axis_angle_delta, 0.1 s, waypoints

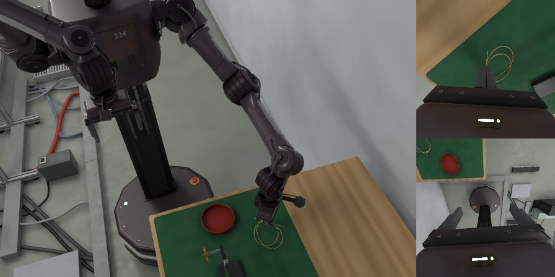R 373 -50 1198, 0 0 -100, 0 -100 0, 110. L 593 306 841, 2 -1 -100, 72 -69 2, 0. Camera 1198 20 1985, -66 14 -74, 31 94 -10

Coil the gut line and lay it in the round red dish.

right position: -0.1 0.0 0.0; rotation: 0.44 -0.90 0.03 0.1
left position: -0.3 -1.4 3.7; rotation: -0.15 -0.23 0.96 10.2; gripper: 0.0
